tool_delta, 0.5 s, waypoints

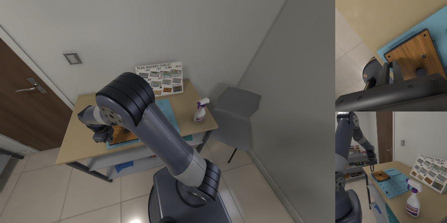R -323 614 297, 1 100 0, 3 0 100, 12. Base. Camera 675, 0 77 63, 100 0 0

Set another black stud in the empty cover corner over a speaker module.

R512497501500501500495 B500500500
